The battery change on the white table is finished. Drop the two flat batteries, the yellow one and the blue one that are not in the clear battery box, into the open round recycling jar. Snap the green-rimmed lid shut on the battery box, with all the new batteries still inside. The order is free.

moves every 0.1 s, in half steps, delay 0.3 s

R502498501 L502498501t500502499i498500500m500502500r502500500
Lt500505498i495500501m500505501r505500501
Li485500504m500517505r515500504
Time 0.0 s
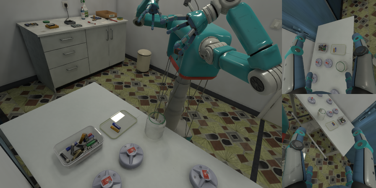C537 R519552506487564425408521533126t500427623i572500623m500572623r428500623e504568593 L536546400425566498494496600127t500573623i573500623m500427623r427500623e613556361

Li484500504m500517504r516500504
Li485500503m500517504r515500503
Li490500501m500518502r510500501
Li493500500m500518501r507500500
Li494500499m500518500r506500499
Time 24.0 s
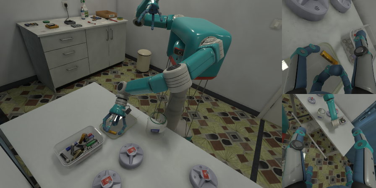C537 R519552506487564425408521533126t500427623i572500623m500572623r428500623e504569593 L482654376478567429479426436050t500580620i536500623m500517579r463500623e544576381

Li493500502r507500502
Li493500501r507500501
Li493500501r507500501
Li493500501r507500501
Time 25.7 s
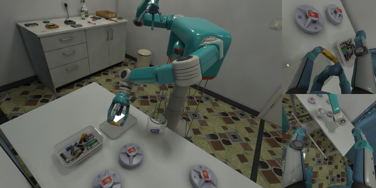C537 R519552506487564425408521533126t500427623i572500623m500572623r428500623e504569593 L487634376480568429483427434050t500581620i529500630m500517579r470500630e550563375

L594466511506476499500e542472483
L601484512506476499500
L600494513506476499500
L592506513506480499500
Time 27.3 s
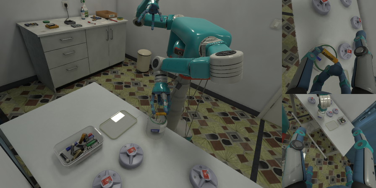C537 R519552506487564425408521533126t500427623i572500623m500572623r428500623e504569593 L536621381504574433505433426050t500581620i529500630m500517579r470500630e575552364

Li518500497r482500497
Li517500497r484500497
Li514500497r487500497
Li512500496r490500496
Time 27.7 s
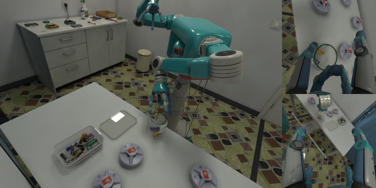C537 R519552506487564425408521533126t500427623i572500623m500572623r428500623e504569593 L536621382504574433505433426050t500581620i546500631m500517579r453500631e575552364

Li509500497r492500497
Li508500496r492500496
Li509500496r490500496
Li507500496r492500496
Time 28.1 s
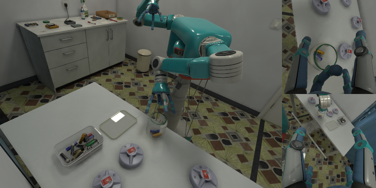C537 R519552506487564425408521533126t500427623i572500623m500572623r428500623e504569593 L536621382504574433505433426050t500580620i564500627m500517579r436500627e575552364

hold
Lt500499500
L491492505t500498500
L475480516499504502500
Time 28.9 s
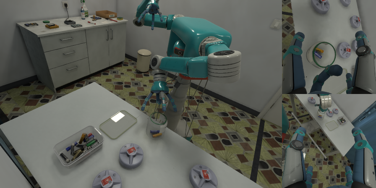C537 R519552506487564425408521533126t500427623i572500623m500572623r428500623e504569593 L533619383503574433504433426048t500578620i576500622m500517579r424500622e572552365

L442514525493548502500
L442522525492548504500
L440534526490546502500
L439548531492544501500
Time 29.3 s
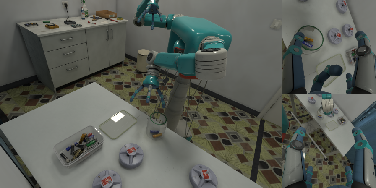C537 R519552506487564425408521533126t500427623i572500623m500572623r428500623e505569593 L519618390484571432485430430048t500578620i576500622m500517579r424500622e563553368

L446550529494538501500
L461542523496528502500e473522514
L476528514497518503500
hold
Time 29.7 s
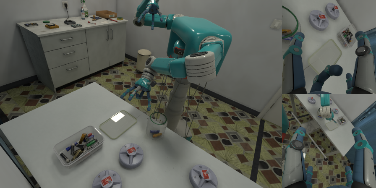C537 R519552506487564425408521533126t500427623i572500623m500572623r428500623e505569593 L505626397459567438464426444048t500578620i576500622m500517579r424500622e557558371

hold
hold
hold
L502498501
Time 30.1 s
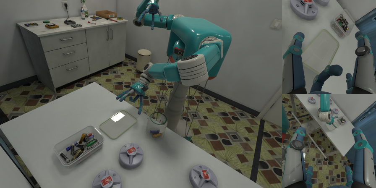C537 R519552506487564425408521533126t500427623i572500623m500572623r428500623e504569593 L498633400450565443457424451048t500578620i576500622m500517579r424500622e553562373

hold
hold
hold
hold
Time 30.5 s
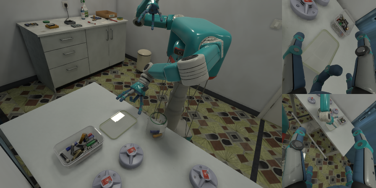C537 R519552506487564425408521533126t500427623i572500623m500572623r428500623e504569593 L499633400450565443457424451048t500578620i576500622m500517579r424500622e553562373

hold
hold
hold
hold
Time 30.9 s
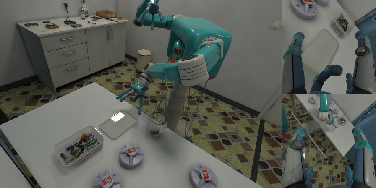C537 R519552506487564425408521533126t500427623i572500623m500572623r428500623e504569593 L499633400450565443457424451048t500578620i576500622m500517579r424500622e553562373

hold
hold
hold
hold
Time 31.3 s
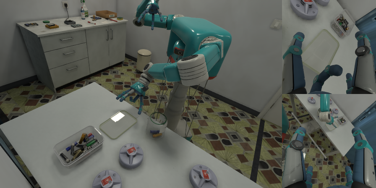C537 R519552506487564425408521533126t500427623i572500623m500572623r428500623e504569593 L499633400450565443457424451048t500578620i576500622m500517579r424500622e553562373

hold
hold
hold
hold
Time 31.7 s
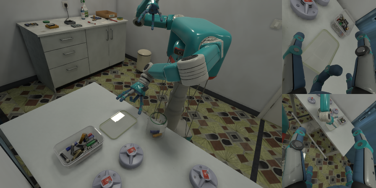C537 R519552506487564425408521533126t500427623i572500623m500572623r428500623e504569593 L499633400450565443457424451048t500578620i576500622m500517579r424500622e553562373

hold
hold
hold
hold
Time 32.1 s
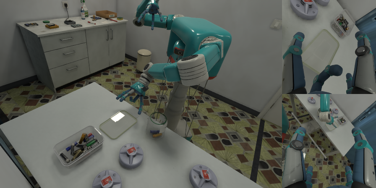C537 R519552506487564425408521533126t500427623i572500623m500572623r428500623e504569593 L499633400450565443457424451048t500578620i576500622m500517579r424500622e553562373

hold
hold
L505516504501500498500
L507536508
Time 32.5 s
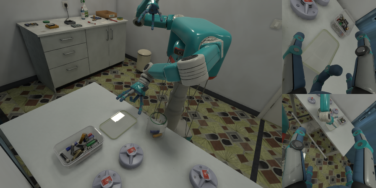C537 R519552506487564425408521533126t500427623i572500623m500572623r428500623e504569593 L499633400450565443457424451048t500578620i576500622m500517579r424500622e553562373

L510554510
L510562510501500498500
L509558508
L506550502
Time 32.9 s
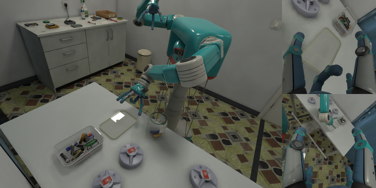C537 R519552506487564425408521533126t500427623i572500623m500572623r428500623e504569593 L499637401450566444457425450048t500578620i576500622m500517579r424500622e552564374

L503542500e491526511
L500532500e491514508
L500514500
hold
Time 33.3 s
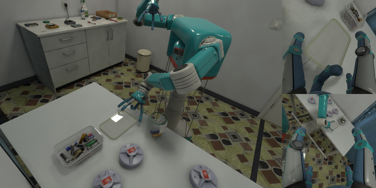C537 R519552506487564425408521533126t500427623i572500623m500572623r428500623e504569593 L501650403451567444456426450048t500578620i576500622m500517579r424500622e550573376

hold
L500498500
L500498500
Li495500501r505500501
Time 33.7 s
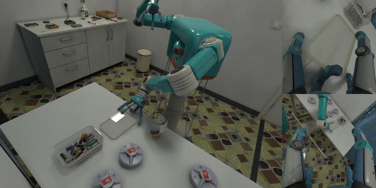C537 R519552506487564425408521533126t500427623i572500623m500572623r428500623e504569593 L501655403451567444456426450048t500578620i576500622m500517579r424500622e549575377

Li491500503r508500502
Li484500505r516500505
Li484500504r517500504
Li487500503r517500504
Li486500502r517500503
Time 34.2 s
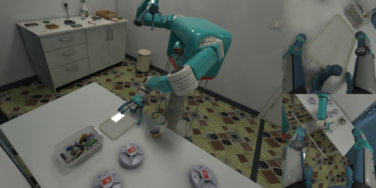C537 R519552506487564425408521533126t500427623i572500623m500572623r428500623e504569593 L501655403451567444456426450048t500578620i570500623m500517579r429500623e549575377

Li482500502r517500503
Lr517500503
Li483500503r518500503
Lt500502499
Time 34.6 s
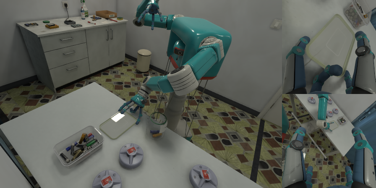C537 R519552506487564425408521533126t500427623i572500623m500572623r428500623e504569593 L501655403451567444456426450048t500578621i564500625m500517579r434500625e549575377

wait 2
L502472501495500503500i484500502
L503442503488502506500
L499416504473508504500
L496402502460514499500e473446517
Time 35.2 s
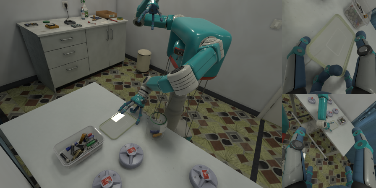C537 R519552506487564425408521533126t500427623i572500623m500572623r428500623e504569593 L501655403451567444456426450050t500580620i563500626m500517579r434500625e549575377

L493404499448522489500e453420539
L491414495441528478500e449404554
L489430491438530468500e461416548
L489446488440528462500e475444541
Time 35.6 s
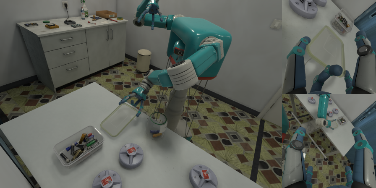C537 R519552505487564425408521533126t500427623i572500623m500572623r428500623e504569593 L500639403446554436455417467050t500580620i563500626m500517579r434500625e546568379

L487464487445524453500e485456529
L487472487449522449500e489460527
L489478488449522446500e490466525
L490480487449522446500e492470522
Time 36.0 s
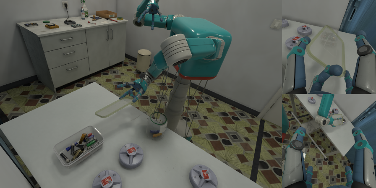C537 R519552506487564425408521533126t500427623i572500623m500572623r428500623e504569593 L497623401439535429436425518050t500580620i563500626m500517579r434500625e538550389

L487480487450522447500
L487480487450522447500
L489480488449520446500
L489482488449520446500e493474528
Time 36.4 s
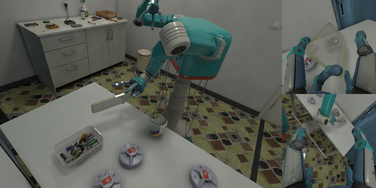C537 R519552506487564425408521533126t500427623i572500623m500572623r428500623e504569593 L494619398438530427422468554050t500580620i563500626m500517579r434500625e536542394

L492488488450518444500e496486517
L493494489450516444500e499498502
L495496491450516444500e497504500
L493498489450516444500e498506499
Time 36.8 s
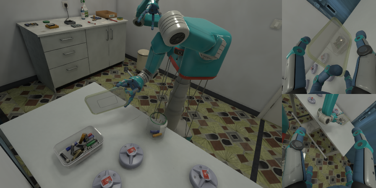C537 R519552506487564425408521533126t500427623i572500623m500572623r428500623e504569593 L491615395437526427431524568050t500580620i563500626m500517579r434500625e534536400

L493498492448516443500e499510494
L493498492450516444500e496504505
L493496492452516448500e493500512
L495496493455514451500e496502505
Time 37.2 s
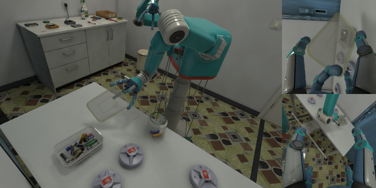C537 R519552506487564425408521533126t500427623i572500623m500572623r428500623e504569593 L489615392437523426460572557050t500580620i563500626m500517579r434500625e534536401

L496498492464510461500e498504499
L498498493476508473500e500504500
L500496497487504484500
L502496501
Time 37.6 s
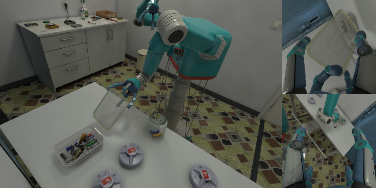C537 R519552506487564425408521533126t500427623i572500623m500572623r428500623e504569593 L488614391436520426499596527050t500580620i563500626m500517579r434500625e533536402

hold
hold
L498520493499500502500
L498542493500500500500
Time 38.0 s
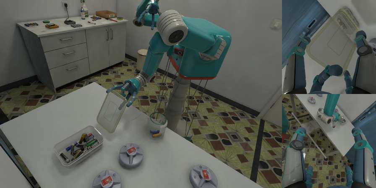C537 R519552506487564425408521533126t500427623i572500623m500572623r428500623e504569593 L487615390435520426513598515050t500580620i563500626m500517579r434500625e533536402

L513552513513500490500e499538479
L531550535525500479500e514524463
L537540537533502472500e530510450
L529530531538502469500e545502438
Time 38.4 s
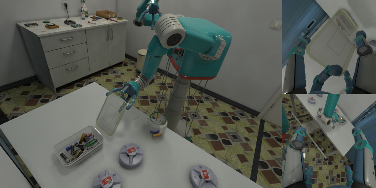C537 R519552506487564425408521533126t500427623i572500623m500572623r428500623e504569593 L487620389436520426513598515050t500580620i563500626m500517579r434500625e531540402

L522526523539500467500e551502436
L518524519538500469500e549504445
L515522517538500469500e545498454
L513522516539500467500e535492469
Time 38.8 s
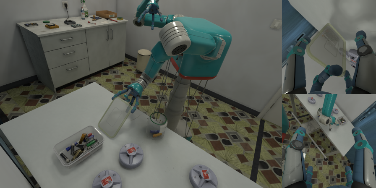C537 R519552506487564425408521533126t500427623i572500623m500572623r428500623e504569593 L493630396442548434531588536050t500580620i563500626m500517579r434500625e537543391

L513526513539500467500e528488479
L511528512538502469500e523492485
L510530510539500470500
L510532510538500469500
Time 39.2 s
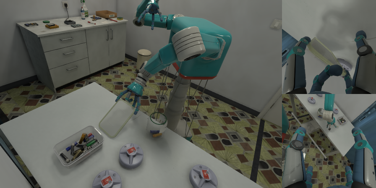C537 R519552506487564425408521533126t500427623i572500623m500572623r428500623e505568593 L497636401458577451551564558050t500580620i562500626m500517579r435500625e547543382

L508540512538502469500
L510548513535500472500
L510546510526500480500
L508538509516502487500
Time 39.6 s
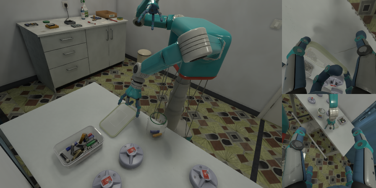C537 R519552506487564425408521533126t500427623i572500623m500572623r428500623e504569593 L500643404479595476562532571050t500580620i562500626m500517579r435500625e550543379

L507520508508500493500
L503504503
L503498500500500500500
hold
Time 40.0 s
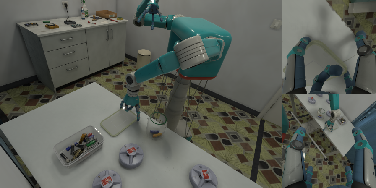C537 R519552505487564425408521533126t500427623i572500623m500572623r428500623e504569593 L502654406495600495566507575050t500580620i562500626m500517579r436500625e548549378

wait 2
L504498498
hold
L503500500
hold
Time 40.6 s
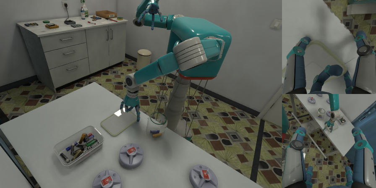C537 R519552506487564425408521533126t500427623i572500623m500572623r428500623e504569593 L502654407496600496566506575050t500580620i562500626m500517579r436500625e548550378

hold
Li503500500r498500500
Li501500501r500500501
Li499500502r502500502
hold
Li499500501r502500502
Li504500500r499500501
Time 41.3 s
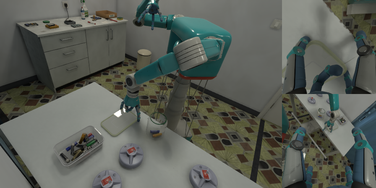C537 R519552506487564425408521533126t500427623i572500623m500572623r428500623e504569593 L502654407496600496566506575050t500580620i564500626m500517579r435500625e548550378

Li508500497r496500499
Li513500495r489500496
Li511500494r483500492
Li507500497r484500492
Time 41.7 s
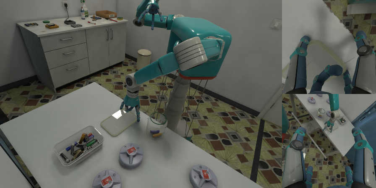C537 R519552506487564425408521533126t500427623i572500623m500572623r428500623e504569593 L502654407496600496566506575050t500580620i566500627m500517579r435500627e548550378

Li506500497r489500494
Li506500497r500500499
Lt500499500r505500502
Lt500498501i504500498
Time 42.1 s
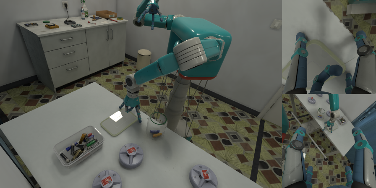C537 R519552506487564425408521533126t500427623i572500623m500572623r428500623e504569593 L502655407496600496566506575050t500580620i575500623m500517579r421500621e548550378

L500496500i503500498r504500502
Li503500498r502500501
Li500500499
L502496501i498500501
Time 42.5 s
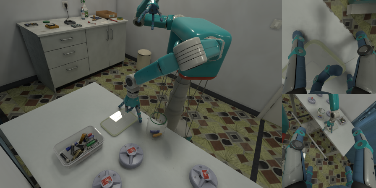C537 R519552506487564425408521533126t500427623i572500623m500572623r428500623e504569593 L502655407496600496566506575049t500579620i580500621m500517579r422500621e548550378

Li496500502
Li495500502
L502484501499494502500
L503462503498480506500
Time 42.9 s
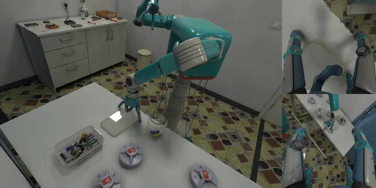C537 R519552506487564425408521533126t500427623i572500623m500572623r428500623e504569593 L502654407496600496566506575048t500578621i581500620m500517579r424500622e548550378

L504442501496464512500e518462497
L503432500495452516500
L501438498498438522500
L498454496502424530500
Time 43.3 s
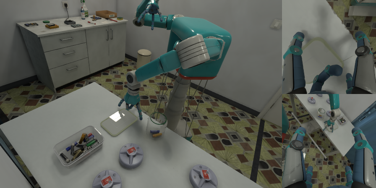C537 R519552506487564425408521533126t500427623i572500623m500572623r428500623e504569593 L502649407494600494557509581048t500578621i576500622m500517579r424500622e550548378

L498468493504416534500
L496474492505412535500
L496476492507410536500
L495476493506410538500e497504500
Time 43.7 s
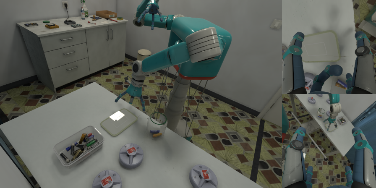C537 R519552506487564425408521533126t500427623i572500623m500572623r428500623e504569593 L501638406480597486509516598048t500578621i576500622m500517579r424500622e556541376

L495478493507410539500e488508506
L493480492509412540500e490508502
L493486487513416544500e493516499
L490492484519422553500e501524493
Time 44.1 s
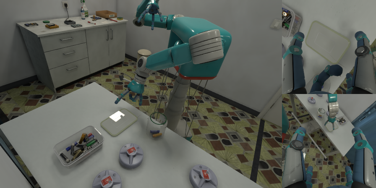C537 R519552506487564425408521533126t500427623i572500623m500572623r428500623e504569593 L500633404468591473443504582048t500578621i576500622m500517579r424500622e558541374

L488498483522426559500
L488502483524428560500
L488502483524430560500
L488504483524432560500
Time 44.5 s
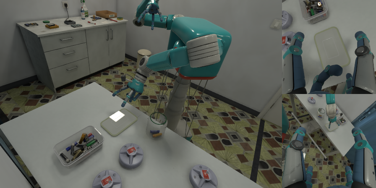C537 R519552506487564425408521533126t500427623i572500623m500572623r428500623e504569593 L497631401458582461410470532048t500578621i576500622m500517579r424500622e557544374

L488502486520438555500
L490502487516448547500
L492500491514460537500e484520507
L495500493510470529500
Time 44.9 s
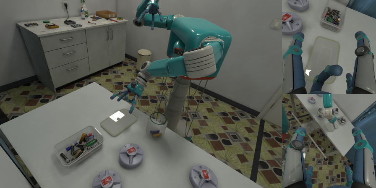C537 R519552506487564425408521533126t500427623i572500623m500572623r428500623e504569593 L494631397448569450430432479048t500578621i576500622m500517579r424500622e556553372

L498498496506482518500
L501500498502492507500
hold
hold
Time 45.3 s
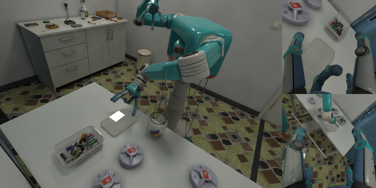C537 R519552506487564425408521533126t500427623i572500623m500572623r428500623e505568593 L492632395448562441458421455048t500578621i576500622m500517579r424500622e553558373

hold
L495516493508502493500
L486538486514502488500
L482554481518502484500
L481562479519504482500
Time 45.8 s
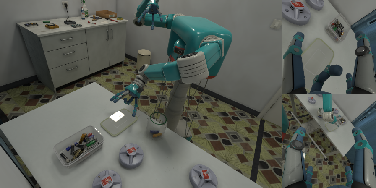C537 R519552506487564425408521533126t500427623i572500623m500572623r428500623e505568593 L492632395448561440460421454048t500578621i576500622m500517579r424500622e553560374

L484560482517504485500
L487552487513502490500e493520505
L492542491e488514508
L495532493503500497500e492518507
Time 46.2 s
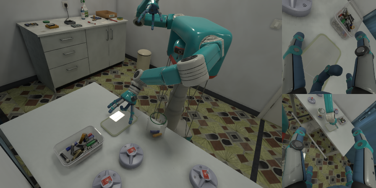C537 R519552506487564425408521533126t500427623i572500623m500572623r428500623e505568593 L488644391455574450450432446048t500578621i576500622m500517579r424500622e553563373

L498516499e499514502
Le500502500
L503498500
hold
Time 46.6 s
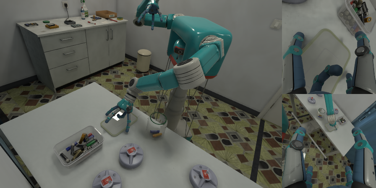C537 R519552506487564425408521533126t500427623i572500623m500572623r428500623e505568593 L486654389459579455446439442048t500578621i576500622m500517579r424500622e552567374

hold
hold
Li496500501r503500501
Li488500504r511500504
hold
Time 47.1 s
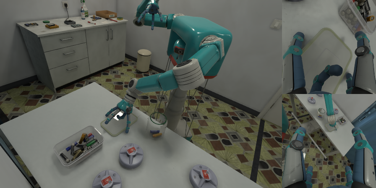C537 R519552506487564425408521533126t500427623i572500623m500572623r428500623e505568593 L486655389459579455446439442048t500578621i576500622m500517579r424500622e551567375

Li489500503r510500503
Li492500502r508500502
Li493500501r509500502
Li493500501r510500502
Li492500501r511500502
